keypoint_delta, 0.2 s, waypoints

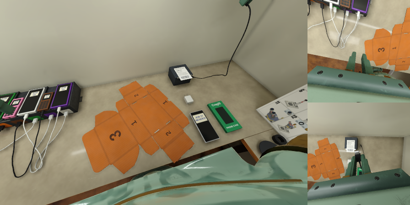R 310 90 475, -20 92 34, 86 0 51, 15. L -397 232 132, 0 100 1, 96 -1 28, 18. Base. Camera 1267, 0 83 56, 100 0 0

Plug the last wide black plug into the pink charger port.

R504452482497482540487482529 L500500500 B500500500
